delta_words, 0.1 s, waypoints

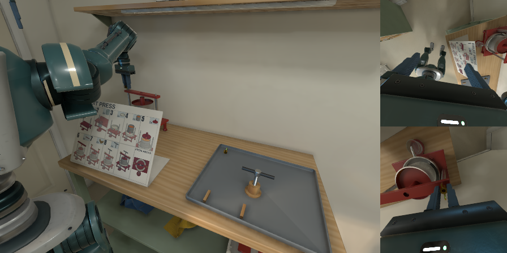R -364 257 1012, 0 100 1, -87 0 49, 17. L -625 -31 640, 0 100 0, 81 0 59, 110. Base. Camera 522, 1 45 89, 100 -2 0

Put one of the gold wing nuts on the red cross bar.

R down 4 cw 1 close 17 L right 0 B499500500
